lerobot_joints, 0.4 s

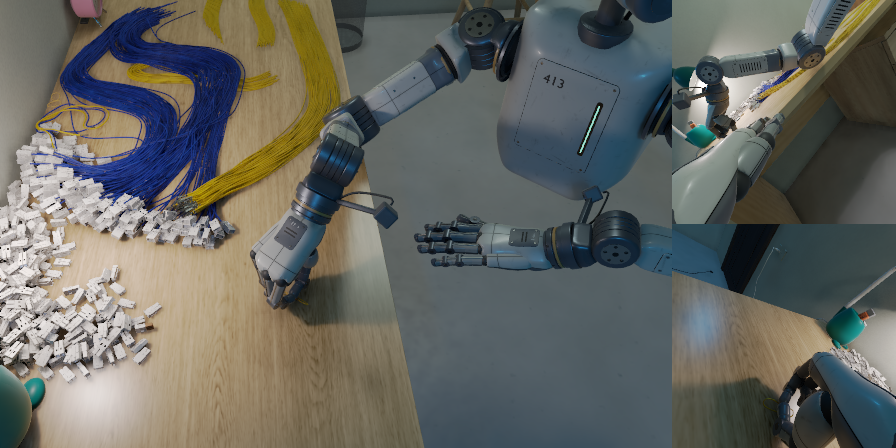R joints 59 28 -38 87 31 -82 32, 602 -165 711, 14 0 -99, 99 -1 14, 0, tips 17 38 106, 20 47 107, 7 45 63, -10 43 56, -22 42 51. L joints 72 60 -83 131 74 -33 4, 355 10 683, 13 -31 -94, -33 88 -34, 29, tips 55 -104 74, 27 -144 97, 4 -153 102, -18 -145 97, -40 -123 85. Torso joints 281. Camera 936 192 1418, -52 -42 -74, -63 78 0
{"right_j1.pos": 58.8, "right_j2.pos": 28.4, "right_j3.pos": -37.9, "right_j4.pos": 87.1, "right_j5.pos": 30.8, "right_j6.pos": -82.3, "right_j7.pos": 31.5, "right_grip.pos": 0, "right_thumb_x.pos": 17.0, "right_thumb_y.pos": 37.5, "right_thumb_z.pos": 106.1, "right_index_x.pos": 19.8, "right_index_y.pos": 47.3, "right_index_z.pos": 106.9, "right_middle_x.pos": 6.5, "right_middle_y.pos": 44.9, "right_middle_z.pos": 62.7, "right_ring_x.pos": -10.0, "right_ring_y.pos": 42.7, "right_ring_z.pos": 55.7, "right_little_x.pos": -21.8, "right_little_y.pos": 41.7, "right_little_z.pos": 50.8, "left_j1.pos": 72.2, "left_j2.pos": 59.6, "left_j3.pos": -83.0, "left_j4.pos": 131.4, "left_j5.pos": 73.9, "left_j6.pos": -32.8, "left_j7.pos": 3.8, "left_grip.pos": 31, "left_thumb_x.pos": 55.4, "left_thumb_y.pos": -104.0, "left_thumb_z.pos": 74.1, "left_index_x.pos": 27.2, "left_index_y.pos": -143.5, "left_index_z.pos": 96.7, "left_middle_x.pos": 4.3, "left_middle_y.pos": -153.2, "left_middle_z.pos": 102.1, "left_ring_x.pos": -17.6, "left_ring_y.pos": -144.8, "left_ring_z.pos": 97.5, "left_little_x.pos": -40.4, "left_little_y.pos": -122.9, "left_little_z.pos": 85.1, "t1.pos": 281.4}

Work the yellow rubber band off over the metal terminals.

{"right_j1.pos": 58.7, "right_j2.pos": 28.5, "right_j3.pos": -37.9, "right_j4.pos": 87.3, "right_j5.pos": 30.8, "right_j6.pos": -82.3, "right_j7.pos": 31.6, "right_grip.pos": 0, "right_thumb_x.pos": 18.6, "right_thumb_y.pos": 44.1, "right_thumb_z.pos": 103.2, "right_index_x.pos": 20.9, "right_index_y.pos": 41.4, "right_index_z.pos": 103.3, "right_middle_x.pos": 6.5, "right_middle_y.pos": 44.6, "right_middle_z.pos": 62.9, "right_ring_x.pos": -10.1, "right_ring_y.pos": 42.9, "right_ring_z.pos": 55.4, "right_little_x.pos": -21.4, "right_little_y.pos": 41.7, "right_little_z.pos": 50.9, "left_j1.pos": 72.5, "left_j2.pos": 61.1, "left_j3.pos": -83.2, "left_j4.pos": 130.8, "left_j5.pos": 77.4, "left_j6.pos": -32.6, "left_j7.pos": 0.4, "left_grip.pos": 31, "left_thumb_x.pos": 55.4, "left_thumb_y.pos": -104.0, "left_thumb_z.pos": 74.0, "left_index_x.pos": 27.1, "left_index_y.pos": -142.8, "left_index_z.pos": 97.4, "left_middle_x.pos": 4.4, "left_middle_y.pos": -153.1, "left_middle_z.pos": 102.5, "left_ring_x.pos": -17.6, "left_ring_y.pos": -144.7, "left_ring_z.pos": 97.6, "left_little_x.pos": -39.9, "left_little_y.pos": -122.2, "left_little_z.pos": 85.9, "t1.pos": 281.4}
